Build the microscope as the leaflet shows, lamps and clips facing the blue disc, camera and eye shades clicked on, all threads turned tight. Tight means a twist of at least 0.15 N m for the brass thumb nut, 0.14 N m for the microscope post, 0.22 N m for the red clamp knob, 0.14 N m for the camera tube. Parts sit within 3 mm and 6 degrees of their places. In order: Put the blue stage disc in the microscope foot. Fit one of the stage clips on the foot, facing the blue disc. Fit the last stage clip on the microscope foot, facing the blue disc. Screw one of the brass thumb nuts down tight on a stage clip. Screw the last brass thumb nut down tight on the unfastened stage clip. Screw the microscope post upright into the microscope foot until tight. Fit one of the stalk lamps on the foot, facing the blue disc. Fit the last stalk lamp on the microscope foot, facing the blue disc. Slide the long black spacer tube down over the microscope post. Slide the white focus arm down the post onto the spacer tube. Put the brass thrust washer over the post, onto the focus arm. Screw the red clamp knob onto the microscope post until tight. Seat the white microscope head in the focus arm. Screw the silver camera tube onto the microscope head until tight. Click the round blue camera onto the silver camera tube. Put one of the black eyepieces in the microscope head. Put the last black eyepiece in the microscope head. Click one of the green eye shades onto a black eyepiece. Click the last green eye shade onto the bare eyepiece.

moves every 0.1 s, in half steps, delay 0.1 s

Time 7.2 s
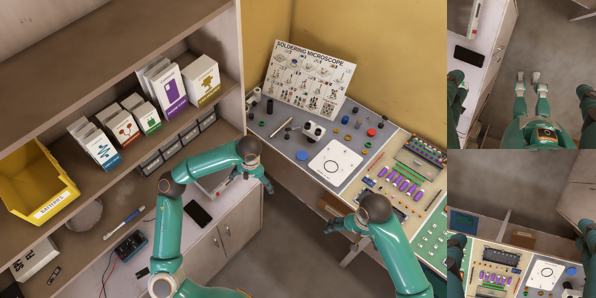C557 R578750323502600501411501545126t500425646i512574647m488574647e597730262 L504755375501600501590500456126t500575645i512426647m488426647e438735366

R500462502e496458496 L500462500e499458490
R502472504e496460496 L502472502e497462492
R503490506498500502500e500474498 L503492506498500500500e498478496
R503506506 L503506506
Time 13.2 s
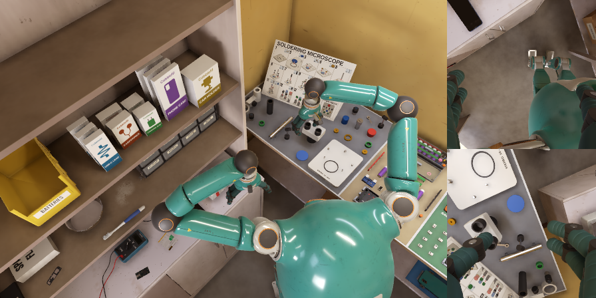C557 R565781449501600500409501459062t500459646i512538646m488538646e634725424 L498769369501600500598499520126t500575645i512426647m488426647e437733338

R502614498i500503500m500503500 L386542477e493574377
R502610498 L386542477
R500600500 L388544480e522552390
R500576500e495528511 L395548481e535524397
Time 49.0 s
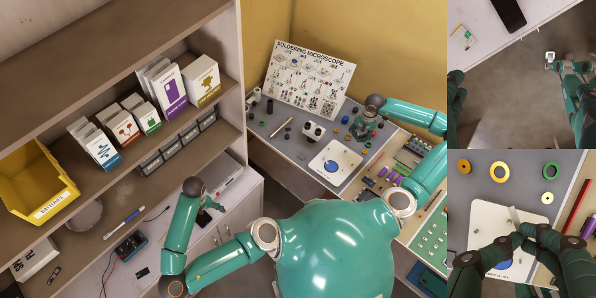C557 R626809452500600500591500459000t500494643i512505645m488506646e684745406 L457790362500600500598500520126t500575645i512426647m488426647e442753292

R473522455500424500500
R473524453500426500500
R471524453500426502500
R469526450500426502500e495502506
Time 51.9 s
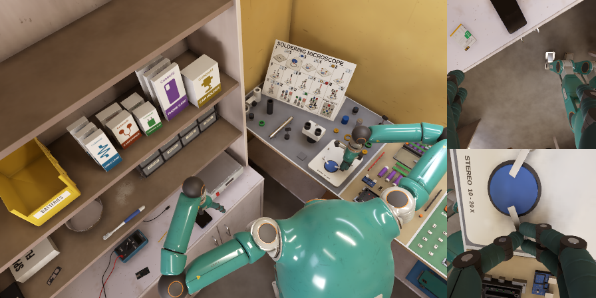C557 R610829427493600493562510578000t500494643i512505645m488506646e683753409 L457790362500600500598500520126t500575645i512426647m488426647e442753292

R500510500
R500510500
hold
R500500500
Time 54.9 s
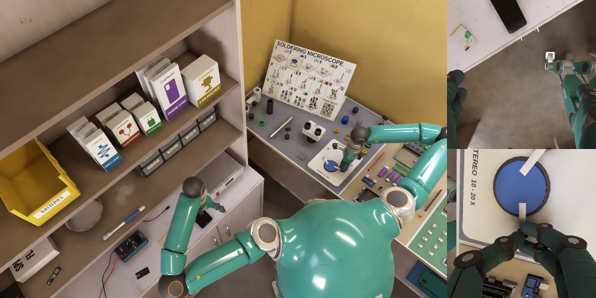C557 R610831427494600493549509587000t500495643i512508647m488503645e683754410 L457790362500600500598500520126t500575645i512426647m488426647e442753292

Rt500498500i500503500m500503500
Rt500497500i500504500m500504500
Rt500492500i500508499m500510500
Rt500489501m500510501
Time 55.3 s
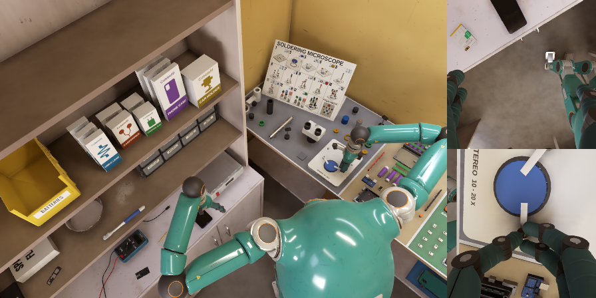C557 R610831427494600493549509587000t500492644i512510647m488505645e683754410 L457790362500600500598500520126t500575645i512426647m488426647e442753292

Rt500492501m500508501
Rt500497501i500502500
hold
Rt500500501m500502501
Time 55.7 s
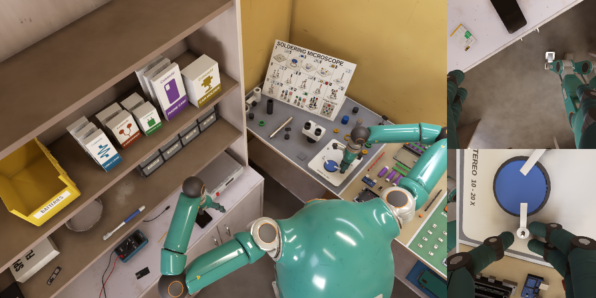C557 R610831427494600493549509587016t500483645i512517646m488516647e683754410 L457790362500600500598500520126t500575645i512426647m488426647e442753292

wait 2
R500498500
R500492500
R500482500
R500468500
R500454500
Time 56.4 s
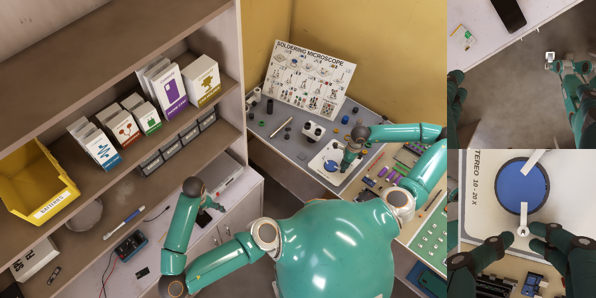C557 R610829427494600493549509587017t500483645i512517646m488516647e683753410 L457790362500600500598500520126t500575645i512426647m488426647e442753292

R500452500
R500462500
R500476500500500500500
R500488500
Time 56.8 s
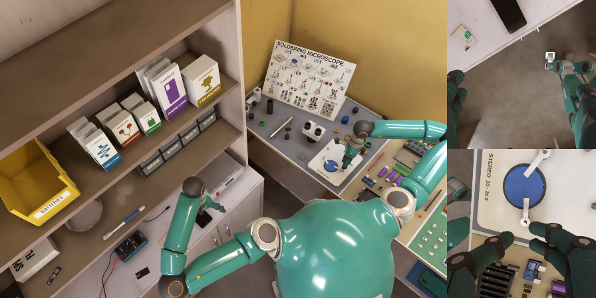C557 R610820427494600493549509587017t500483645i512517646m488516647e684750408 L457790362500600500598500520126t500575645i512426647m488426647e442753292

hold
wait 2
Rt500498501i500502501m500502501
Rt500485505i500514504m500515504
Rt500466505i500535505m500534504
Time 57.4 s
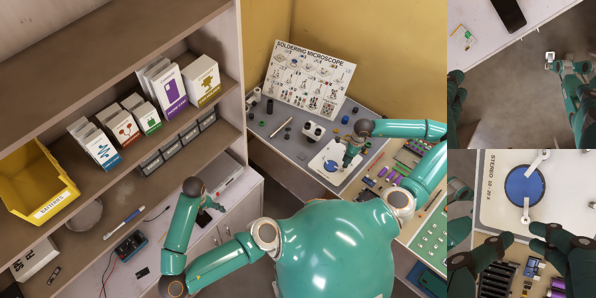C557 R610818427494600493549509587017t500482646i512517647m488517647e684750408 L457790362500600500598500520126t500575645i512426647m488426647e442753292

Rt500451500i500547501m500544501
Rt500457495i500543496m500543496
Rt500473494
Rm500514496
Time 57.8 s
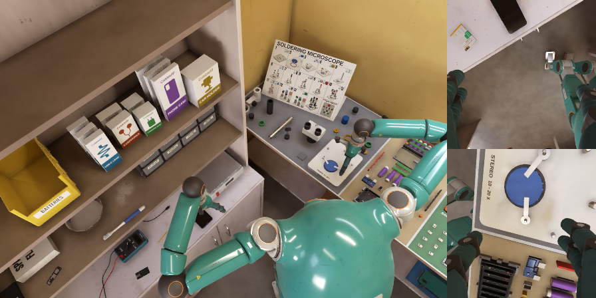C557 R610818427494600493549509587108t500436649i512562651m488560651e684750408 L457790362500600500598500520126t500575645i512426647m488426647e442753292

hold
hold
R500498502t500508500i500493500m500493500
R500494502t500513500i500489500m500488500
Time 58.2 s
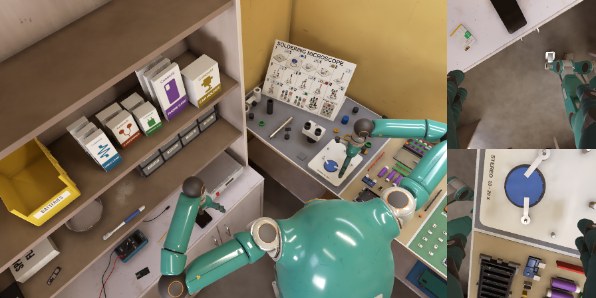C557 R610818427494600493549509587126t500425645i512573647m488574647e684750408 L457790362500600500598500520126t500575645i512426647m488426647e442753292

R500492500t500512500i500490500m500489500
R500492500t500509499i500491499m500490499
R500490500t500506499i500490499m500490499
R500490500t500506500i500490500m500489500
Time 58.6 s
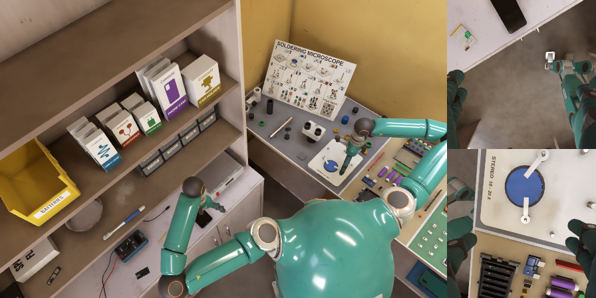C557 R610817427494600493549509587105t500439646i512561647m488560647e684749408 L457790362500600500598500520126t500575645i512426647m488426647e442753292

R500494500t500506500i500489500m500488500
Rt500507500i500488498m500488496
R500502500t500508500i500489495m500488492
R500506500500502500500t500508500i500488488m500487485
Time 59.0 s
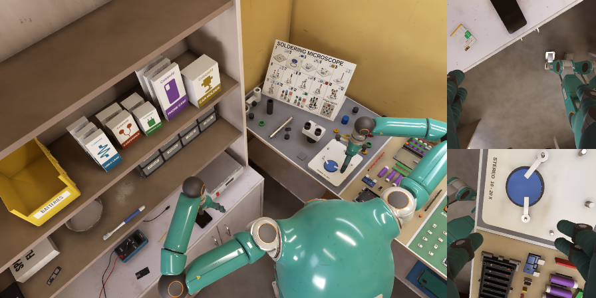C557 R610815427494600493549509587083t500446645i512547646m488545646e684749407 L457790362500600500598500520126t500575645i512426647m488426647e442753292

R500508500500504500500t500508498i500488486m500488488
R500506500500506498500t500509494i500489489m500489492
R498506500502506498500t500509490i500490494m500490497
R498508500502508498500t500512486i500490498m500489499
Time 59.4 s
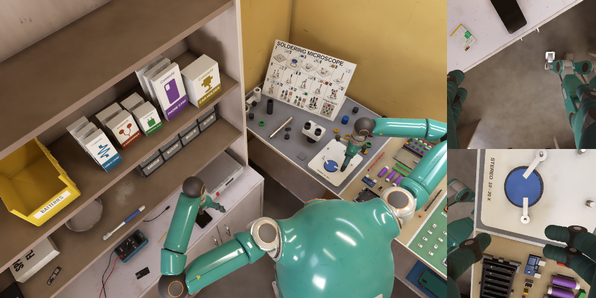C557 R610816427494600493552509585056t500457643i512531632m488529631e684749408 L457790362500600500598500520126t500575645i512426647m488426647e442753292

R500508500500508500500t500511490i500489500m500495500
R500508500500510500500t500508494i500495500m500495500
R500508500502512498500t500506498i500496500m500497500
R500508500502512498500t500505500i500498500
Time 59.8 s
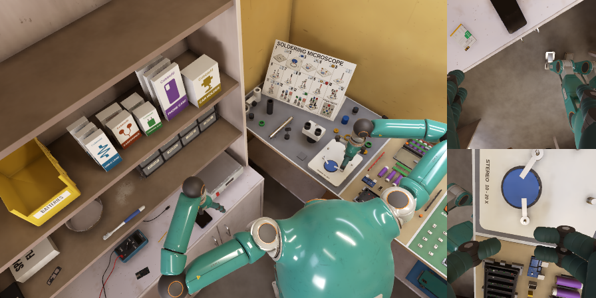C557 R610818428494600494557508582033t500470630i512520631m488521631e683750408 L457790362500600500598500520126t500575645i512426647m488426647e442753292

R500508500502512498500t500505500
R500508500502514498500t500503500i500499500
R500510500500516498500t500505499i500498499m500497499
R500510500500516498500t500504500i500499500m500499500
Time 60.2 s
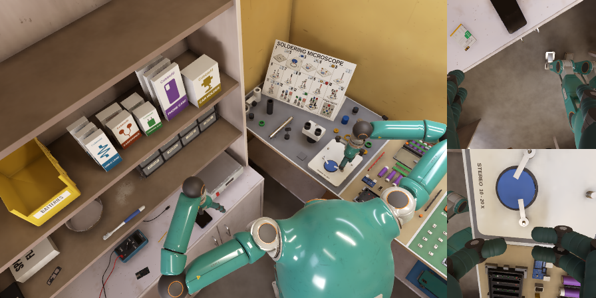C557 R610820428495600497565506576025t500476629i512518631m488518631e683750408 L457790362500600500598500520126t500575645i512426647m488426647e442753292

R500510500502516496500t500503499i500497499m500498499e495498506
R498510498502516496500t500507497i500495498m500495498e493498507
R498510500502514498500t500502500i500501500m500501500e495498506
R500510500500514498500m500502501
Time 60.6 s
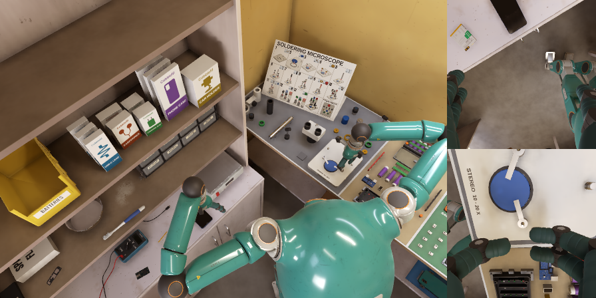C557 R610822428497600498574503568017t500481628i512515629m488515630e682750409 L457790362500600500598500520126t500575645i512426647m488426647e442753292

R500508500500512498500t500498502
R500508500500512498500
R500508500502510498500i500501501
R500508500502510498500
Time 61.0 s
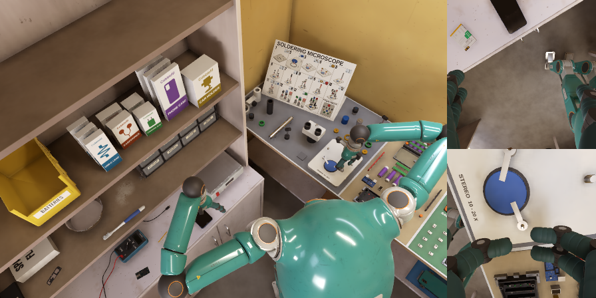C557 R610824428498600499580502560019t500481629i512517630m488517630e681751410 L457790362500600500598500520126t500575645i512426647m488426647e442753292

R498506500500508498500
R498506500500506498500
R500506500500506500500
R500506500500506500500
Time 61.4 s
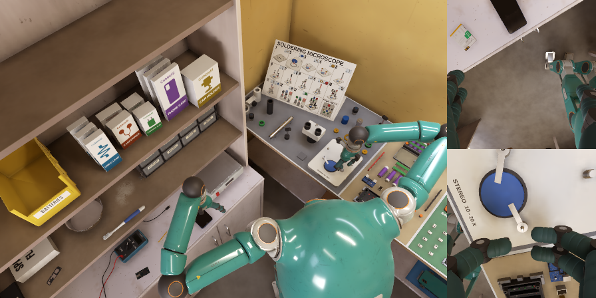C557 R610826428500600500584500555020t500481629i512518631m488517630e681751411 L457790362500600500598500520126t500575645i512426647m488426647e442753292

R500504500
R500504500500502498500
hold
R500500500500502500500
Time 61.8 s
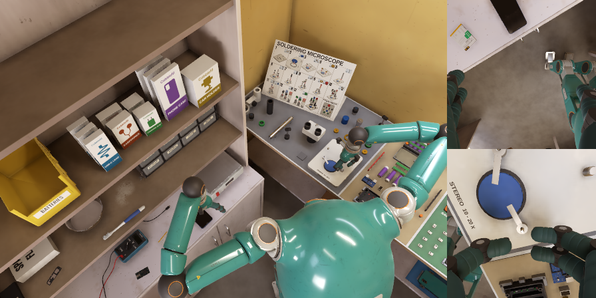C557 R610827428500600500585500552020t500481629i512518631m488517630e680752412 L457790362500600500598500520126t500575645i512426647m488426647e442753292

hold
hold
R500512500
R500526498
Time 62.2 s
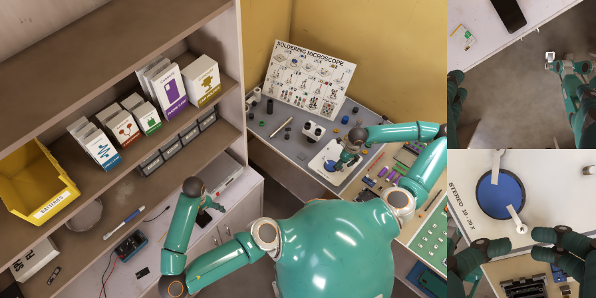C557 R610827428500600500586500552020t500481629i512518631m488517630e680752412 L457790362500600500598500520126t500575645i512426647m488426647e442753292

R500538498
R500542498
R500536500
R500524500
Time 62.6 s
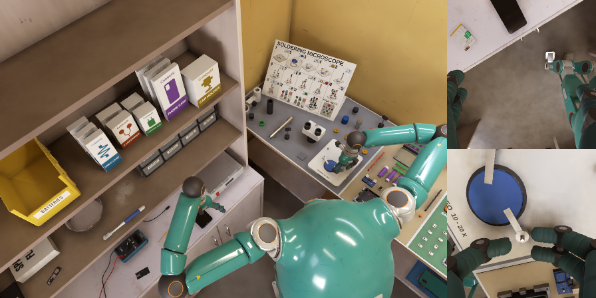C557 R610834427500600500586500552020t500481629i512518631m488517630e680755413 L457790362500600500598500520126t500575645i512426647m488426647e442753292

R500512500
hold
hold
Rt500506500i500495500m500495500
hold
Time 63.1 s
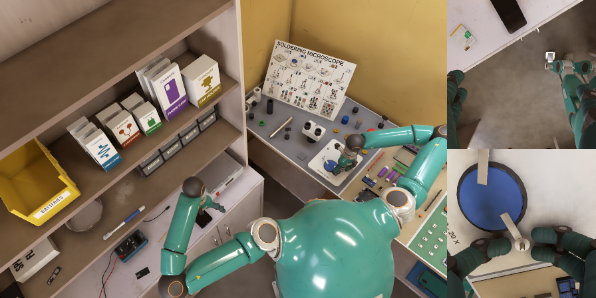C557 R610837427500600500586500552019t500481629i512518630m488517630e680757414 L457790362500600500598500520126t500575645i512426647m488426647e442753292

hold
Rt500501500i500495500m500495500
Rt500498500i500495500m500495500
R500500500i500495500m500495500
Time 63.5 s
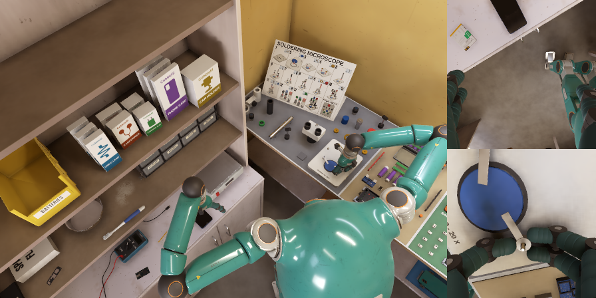C557 R610837427500600500586500552010t500486630i512513630m488512630e679757414 L457790362500600500598500520126t500575645i512426647m488426647e442753292

Ri500495500m500501500
Rt500501500i500501500m500500501
Rt500503499i500499499m500499499
Rt500504498i500498498m500497498
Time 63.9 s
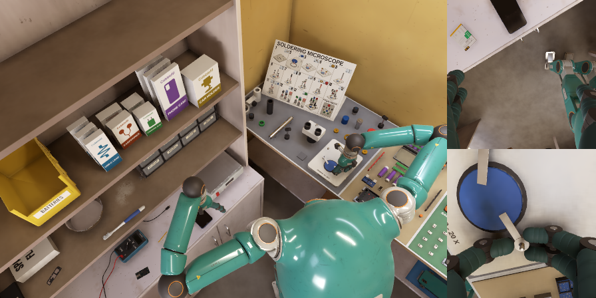C557 R610837427500600500586500552009t500484630i512510631m488510631e680757414 L457790362500600500598500520126t500575645i512426647m488426647e442753292

Rt500502499i500498499m500498499
Rt500502499m500497499
hold
hold
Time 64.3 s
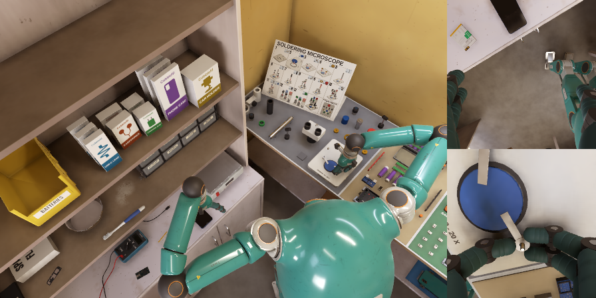C557 R610837427500600500586500552008t500485629i512510630m488510630e680757414 L457790362500600500598500520126t500575645i512426647m488426647e442753292

R500500500500490500500
R500500500500482502500
R500500500500478502500
R500500500500478500500
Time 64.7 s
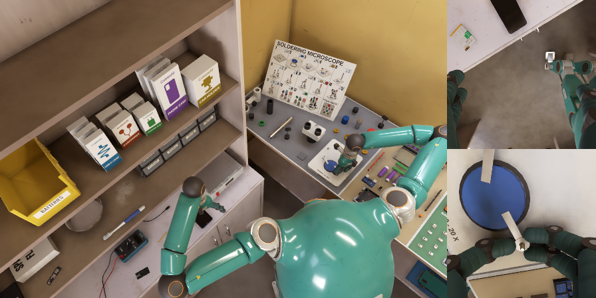C557 R610837427500600500582500557007t500485629i512510630m488510630e680757414 L457790362500600500598500520126t500575645i512426647m488426647e442753292

R500500500500478500500i500497499
R500500500500480500500
R500500500500488500500
hold
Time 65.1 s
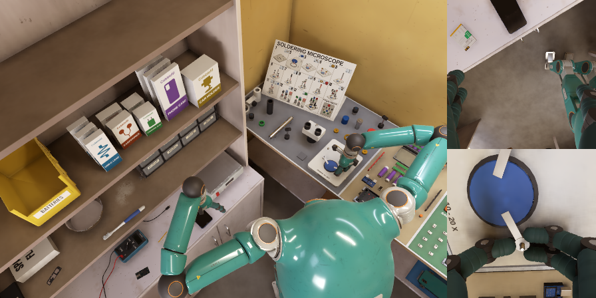C557 R610837427499600500572500570007t500485629i512510631m488509631e680757414 L457790362500600500598500520126t500575645i512426647m488426647e442753292

hold
Ri500498499m500498499
Rt500501500i500499500m500499500
Rt500499500i500501500m500501500
Rt500498500i500502500m500502500
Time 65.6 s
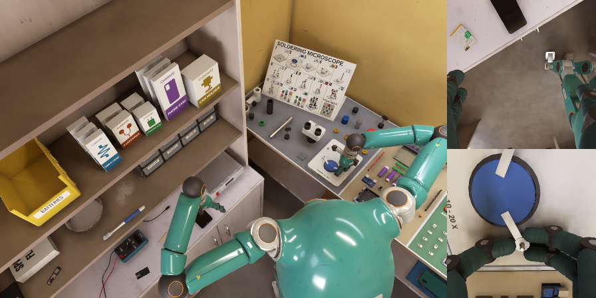C557 R610837427500600500570500571007t500485629i512510631m488510631e680757414 L457790362500600500598500520126t500575645i512426647m488426647e442753292

Rt500496500i500504500m500504500
Rt500495500i500505500m500505500
Rt500497500i500506500m500506500
Rt500499500
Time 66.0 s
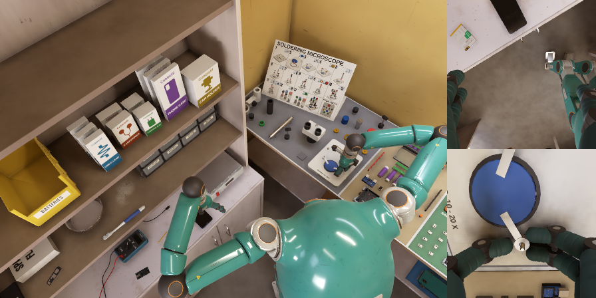C557 R610837427500600500570500571014t500481629i512513631m488513631e680757414 L457790362500600500598500520126t500575645i512426647m488426647e442753292

Rt500501500
hold
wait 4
R500498500
R500488500
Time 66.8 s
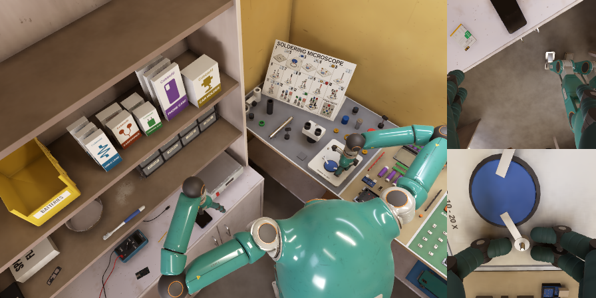C557 R610837427500600500570500571019t500481629i512517631m488517630e680757414 L457790362500600500598500520126t500575645i512426647m488426647e442753292

R500474500
R500458500
R500450500500498500500
R500456500
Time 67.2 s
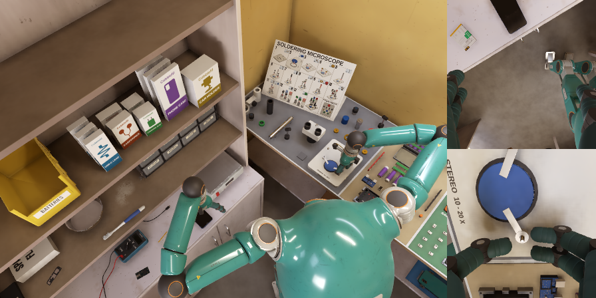C557 R610831427500600500570500571019t500481629i512517631m488517631e681755412 L457790362500600500598500520126t500575645i512426647m488426647e442753292

R500468500
R500484500
hold
hold
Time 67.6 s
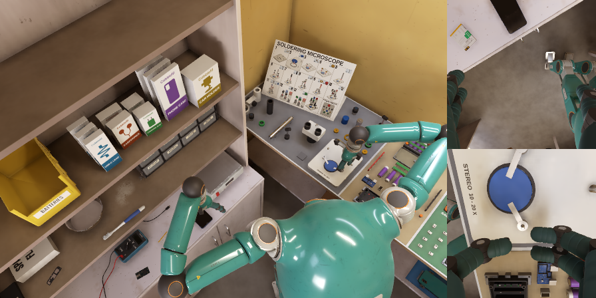C557 R610824427499600500570500572019t500481629i512517631m488517631e681752411 L457790362500600500598500520126t500575645i512426647m488426647e442753292

hold
Rt500494506i500506506m500507506
Rt500478516i500524516m500524516
Rt500461518i500543517m500544517
Rt500454510i500548509m500548509
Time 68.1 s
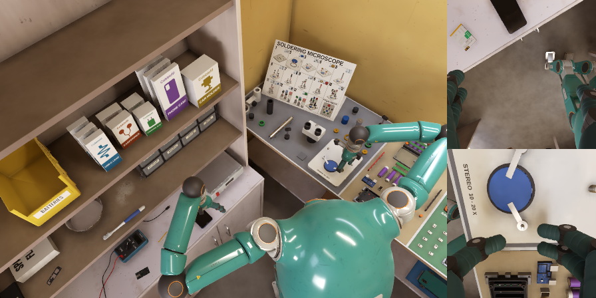C557 R610824427500600500570500572047t500468641i512532643m488532643e681752411 L457790362500600500598500520126t500575645i512426647m488426647e442753292

Rt500466501
Rt500481497i500516497m500516497
hold
Ri500502499
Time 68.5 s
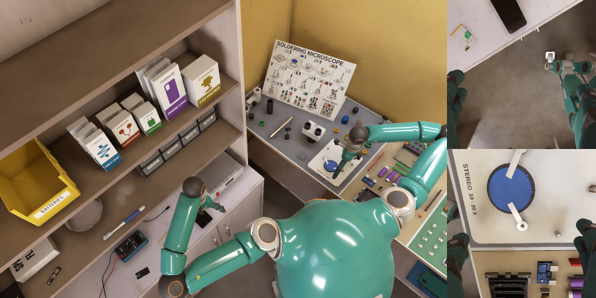C557 R610825427500600500570500572126t500427646i512572647m488573647e681752411 L457790362500600500598500520126t500575645i512426647m488426647e442753292

R500498500t500503500i500497500m500497500
R500494500t500512500i500488500m500488500
R500490500m500488500
R500486502t500509499i500490499m500489499
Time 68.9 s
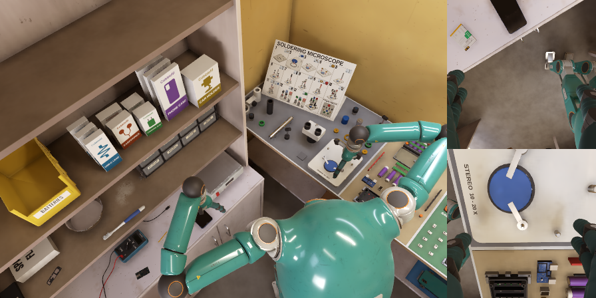C557 R610824427500600500570500572115t500433647i512565647m488565647e681752411 L457790362500600500598500520126t500575645i512426647m488426647e442753292

R500484504t500507499i500490499m500489499
R501486510t500506500i500489500m500489500
R502490516500498500500t500506500i500488500m500488500
R501494524500494500500t500507499i500487500m500487500e496492504
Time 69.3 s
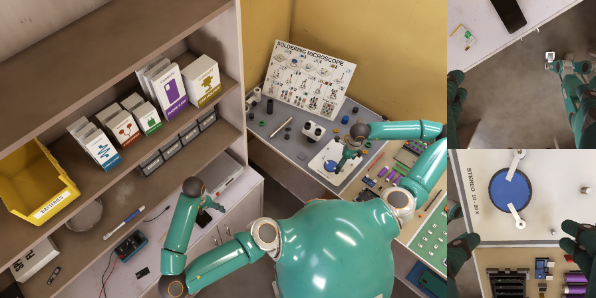C557 R610821429500600500570500572093t500442646i512552647m488552646e681751411 L457790362500600500598500520126t500575645i512426647m488426647e442753292

R503496530500490500500t500508500i500488500m500488500
R504498537500488500500t500508500i500488500m500488500
R504500541502486500500t500508500i500488500m500488500
R503502547502484500500t500509500i500488500m500488500
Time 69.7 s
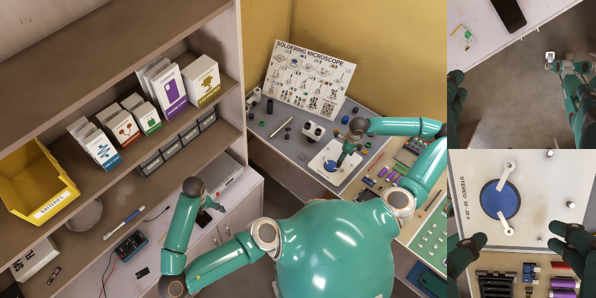C557 R611820436500600500564501577069t500451646i512538647m488537647e680750411 L457790362500600500598500520126t500575645i512426647m488426647e442753292

R505502549500480500500t500509500i500488500m500488500
R505504549500478500500t500511500i500495500m500495500
R503504549502478500500t500512500i500495500m500495500
R505506549502478500500t500512500i500497500
